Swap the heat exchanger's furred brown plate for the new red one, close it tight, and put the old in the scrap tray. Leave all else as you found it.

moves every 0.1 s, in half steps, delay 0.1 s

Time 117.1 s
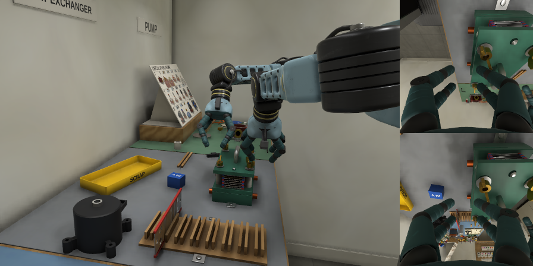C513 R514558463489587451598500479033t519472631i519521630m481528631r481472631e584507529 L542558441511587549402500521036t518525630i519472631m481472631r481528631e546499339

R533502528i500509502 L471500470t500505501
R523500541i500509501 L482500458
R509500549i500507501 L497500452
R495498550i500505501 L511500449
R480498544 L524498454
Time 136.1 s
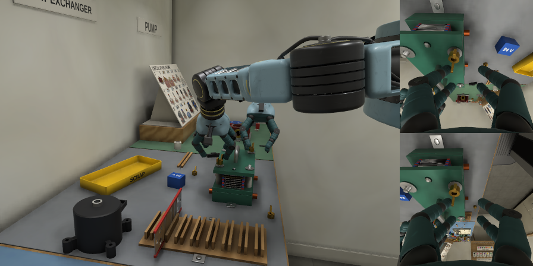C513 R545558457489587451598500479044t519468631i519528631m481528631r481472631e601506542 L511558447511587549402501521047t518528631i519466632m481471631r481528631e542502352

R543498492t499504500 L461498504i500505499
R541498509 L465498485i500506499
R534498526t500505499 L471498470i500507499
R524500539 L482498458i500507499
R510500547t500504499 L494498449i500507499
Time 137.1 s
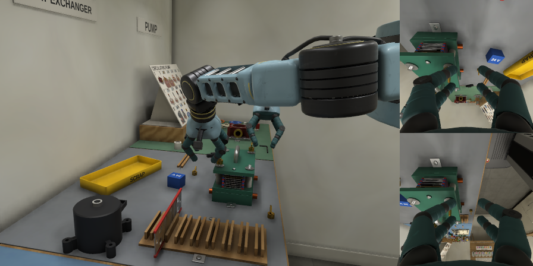C513 R550558468489586451598500479036t518475631i519528631m481528631r481472631e612503547 L506558437510586549402500520035t518528631i519477630m481471631r481528631e543502347

R465498485t500497500 L540498511i500496501
R473498471 L533498528i500497500
R484498459 L523498541
R497498452 L509498546
R511498451 L494498547i500499500
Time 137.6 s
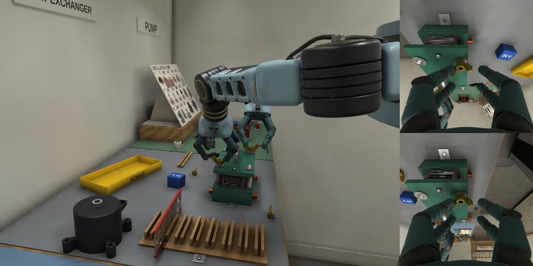C513 R543558463490587451598500479040t519472631i519528631m481528631r481472631e604504544 L512558441511587549402500521040t518528631i519472631m481471631r481528631e543502346

R516500463505500498500 L490500534495500502500
R510502487519500495500 L497500510481500505500
R500504509532500493500 L505502487468500507500
R493502521539500492500 L509502475460500510500
R491502525542500491500 L511504472458500509500
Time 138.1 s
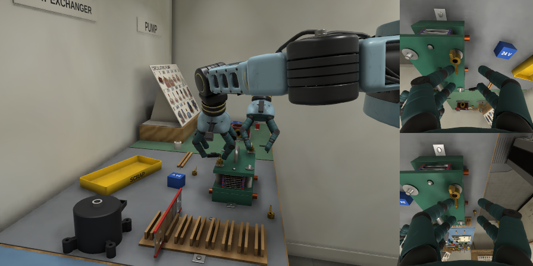C513 R544559460492592462598499479040t519472631i519528631m481528631r481472631e597505540 L512559445508592538402500521040t518528631i519472631m481471631r481528631e541500355

R491504525542500491500 L513504473458500509500
R491504525543500492500 L513504473458500509500
R491504525543500492500 L515504474457500510500
R493504521536500493500 L510502478463500509500
L506500485
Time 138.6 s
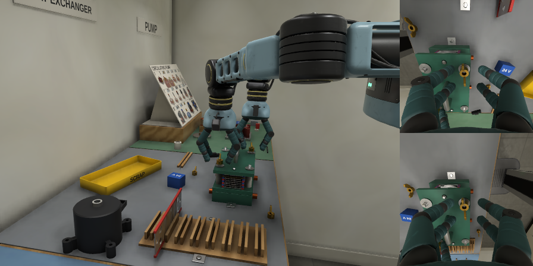C513 R542560466499600493598500479040t519472631i519528631m481528631r481472631e587501533 L514560438502600507402500521040t518528631i519472631m481471631r481528631e540493363

R500500504510500499500 L504500493
hold
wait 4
R502500497
L502498497
hold
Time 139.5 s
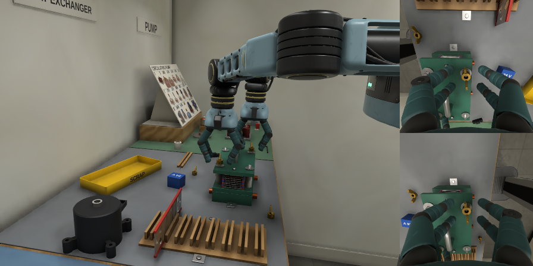C513 R541560467500600500598500479040t519472631i519528631m481528631r481472631e584500531 L514560437500600500402500521040t518528631i519472631m481471631r481528631e540492366

R501498498
hold
hold
Rt500505500i500495500m500495500r500505500 Lt500495500i500505500m500505500r500495500
hold
Rt500505500i500495500r500505500 Lt500495500i500505500m500505500r500495500
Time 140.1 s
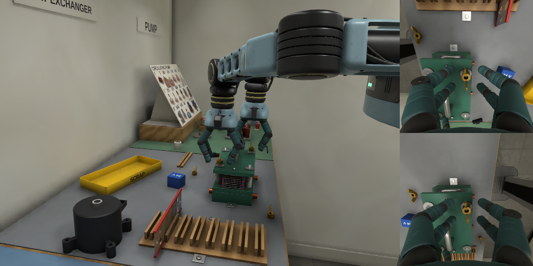C513 R541560467500600500598500479038t519473631i519527631m481527631r481473631e584500531 L514560437500600500402500521038t518527631i519473631m481472631r481527631e540492366

Rt500505500i500495500m500496500r500505500 Lt500495500i500505500m500505500r500495500
Rt500505500i500495500m500496500r500505500 Lt500495500i500505500m500505500r500495500
Rt500505500i500495500m500496500r500505500 Lt500495500i500505500m500505500r500495500
Rt500504500i500495500m500496500r500505500 Lt500495500i500505500m500505500r500495500
Rt500504500i500495500m500496500r500504500 Lt500495500i500505500m500505500r500495500
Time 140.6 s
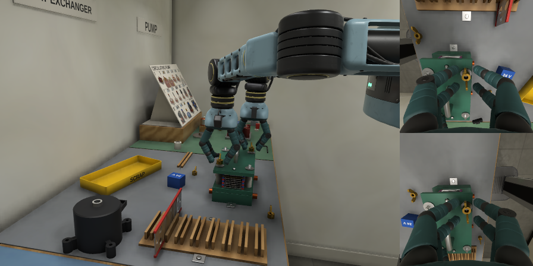C513 R541560467500600500598500479022t519481631i519519631m481521631r481481631e584500531 L514560437500600500402500521022t518519631i519480631m481480631r481520631e540492366

Rt500504500i500495500m500496500r500505500 Lt500495500i500505500m500505500r500495500
Rt500504500i500495500m500496500r500504500 Lt500495500i500505500m500505500r500495500
Rt500504500i500495500m500496500r500504500 Lt500495500i500505500m500505500r500495500
Rt500504500i500495500m500496500r500505500 Lt500495500i500505500m500505500r500495500
Rt500504500i500495500m500496500 Lt500495500i500505500m500505500r500495500
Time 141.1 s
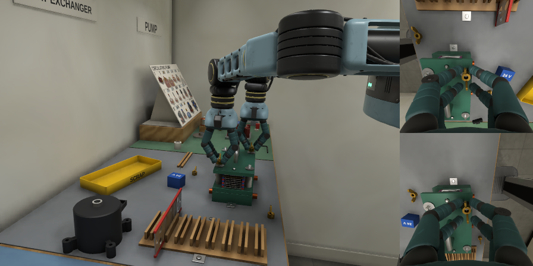C513 R541560467500600500598500479009t519487631i519512631m481515631r481487631e584500531 L514560437500600500402500521007t518511631i519488631m481487631r481513631e540492366

Rt500505500i500495500m500496500r500505500 Lt500495500i500505500m500505500r500495500
Rt500505500i500495500m500496500r500505500 Lt500501500i500500499m500505500r500495500
Rt500499500i500500499m500496500r500505500 Lt500498498i500504498m500503498r500497498
Ri500500499m500498500r500499500 Lt500493496i500511495m500509495r500491495
Rt500505498i500492497m500495498r500505498 Lt500489495i500516493m500514492r500486492
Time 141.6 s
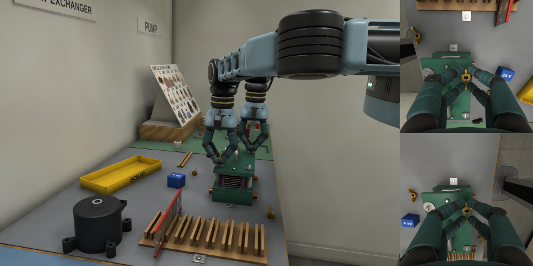C513 R541560467500600500598500479001t519491632i519509632m481510631r481493631e584500531 L514560437500600500402500521002t518508631i519490631m481491632r481508632e540492366

Rt500510496i500486494m500489495r500512494 Li500516492m500515492r500485492
Rt500513494i500482491m500485492r500517491 Lt500490496
Rt500511495 Lr500486493
Rr500515492
hold
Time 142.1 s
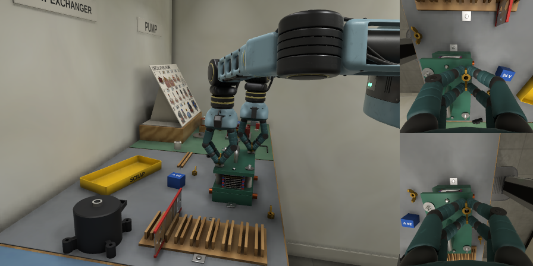C513 R541560467500600500598500479000t519492631i519507631m481509630r481494630e584500531 L514560437500600500402500521000t518507631i519492631m481492630r481507630e540492366

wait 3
R501496498 L503496499
R503486499e497488498 L503486499
R505470503 L507468492
R510446510 L515442481
R526438528 L530438459
R547454556 L551456430e510468425
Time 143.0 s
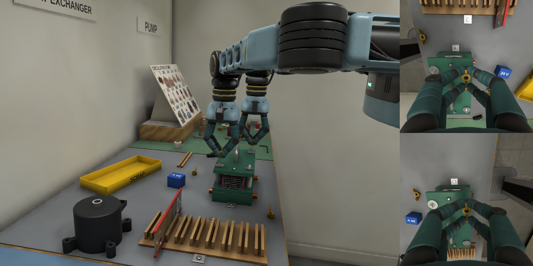C513 R542554468500600500598500479000t519492631i519507631m481509630r481494630e584498531 L515554435500600500402500521000t518507631i519492631m481492630r481507630e540489364

R563484579 L567482405
R569512589 L576502394
R562540581 L569526401
R546574558 L555564423
R525602533 L536598449
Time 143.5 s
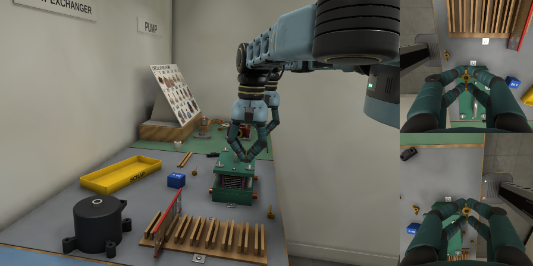C513 R554554485499600499598501479000t519492631i519507631m481509630r481494630e601496544 L529553416499600501402499521000t518506631i519492631m481492630r481507630e544485343

R511618513e507532499 L517620473
R504616505 L507624488
R502604501 L504616497
R503584499 L505596498
R505558498 L505566498
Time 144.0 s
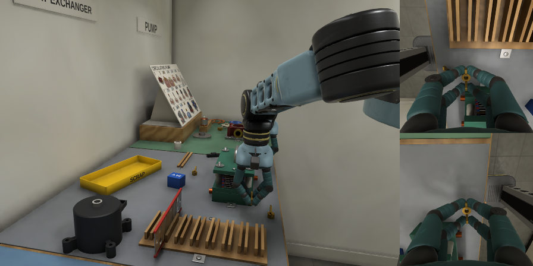C513 R556579488501600500598499479000t519492631i519507631m481509630r481494630e605503544 L532578411501600500402501521000t518506631i519492631m481492630r481507630e545496340

R504534497 L504538497
R503514499 L503516499
R501504498
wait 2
Rt500506498i500490496m500492497r500508497 Lt500494498i500509497m500508497r500492497
R503498499t500501500i500499500m500499500r500501500 Lt500499500i500501500m500501500r500499500
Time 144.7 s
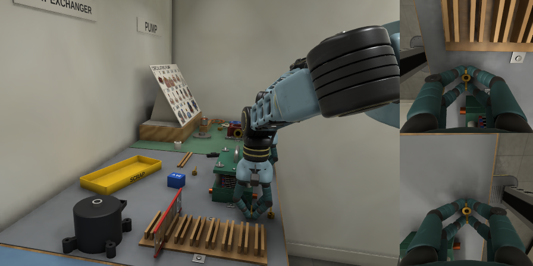C513 R556585488500600500598500479000t519492631i519507631m481509630r481494631e604507543 L532585411500600500402500521000t518507631i519491631m481492631r481508631e545500341

Rt500498500i500502500m500502500r500498500 L501498498t500502500i500498500m500498500r500502500
R503494499t500496500i500504500m500504500r500496500 L501496498t500504500i500496500m500496500r500504500
R501470498t500491499i500510499m500509499r500490499 L501486498t500510499i500491499m500491499r500509499
R501438498t500486500i500514500m500514500r500485500 L501474498t500517500i500484500m500484500r500516500
R501408498t500490500m500509500r500488500 L503464499t500514500i500488500m500487500r500513500
R503388499 L503456499
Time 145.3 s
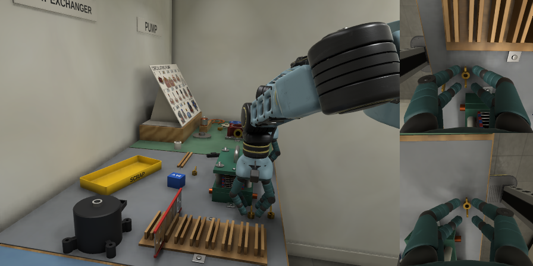C513 R556578488500600500598500479023t519480631i519519631m481520630r481482631e605505544 L532582411500600500402500521025t518521631i519479631m481480631r481520631e545499341

R503378499 L503450499
R498376495i500501500e495454504 L501444498e502470497
R484386480m500501501 L503440499
R468400459 L501440498
R449432432 L501440498
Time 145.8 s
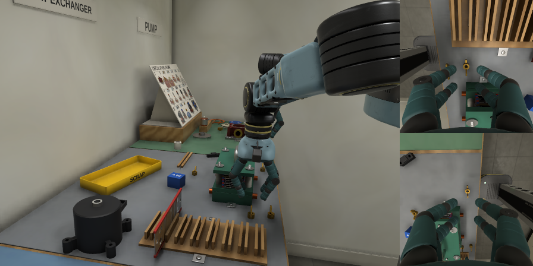C513 R555553486499600500598501479030t519477631i519523631m481523631r481477631e605496545 L532570411500600500402500521035t518526631i519475631m481475631r481525631e545494339

R433464414 L501440498
R426486403 L498440499
R423496400 L499440497
R425498401 L494440494503500499500
R428504404 L488444489505500498500
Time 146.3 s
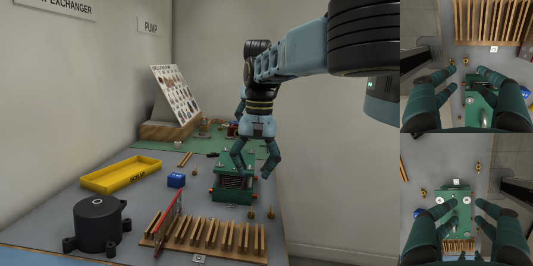C513 R539546467501600500598499479030t519477631i519523631m481523631r481477631e584494532 L532557411500600501402500521035t518526631i519475631m481475631r481525631e546488337

R439524417 L476454482508500498500
R452548434 L465464476511500497500
R470570460 L457478471514500496500
R486580483 L453490469515500497500
R497568496 L450496470517500498500
